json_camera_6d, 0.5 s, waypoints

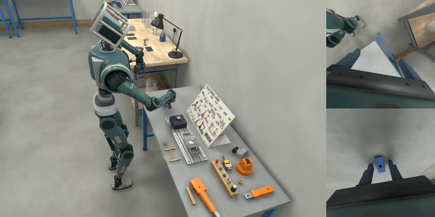R 24 -37 1945, -20 38 90, -94 19 -29, 42. L -210 -296 2007, -4 78 62, 48 -53 70, 110. Base. Camera 1956, 5 -78 -62
{"right": {"position": [0.024, -0.037, 1.945], "rotation": [0.280, 0.905, -0.321, -0.938, 0.187, -0.291], "gripper": 0.042}, "left": {"position": [-0.210, -0.296, 2.007], "rotation": [-0.874, -0.330, 0.358, 0.485, -0.527, 0.698], "gripper": 0.110}, "base": [0.000, 0.000, 0.000]}

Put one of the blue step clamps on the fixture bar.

{"right": {"position": [0.023, -0.038, 1.945], "rotation": [0.281, 0.903, -0.325, -0.937, 0.185, -0.297], "gripper": 0.000}, "left": {"position": [-0.210, -0.296, 2.007], "rotation": [-0.874, -0.330, 0.358, 0.485, -0.527, 0.698], "gripper": 0.110}, "base": [0.000, 0.000, 0.000]}
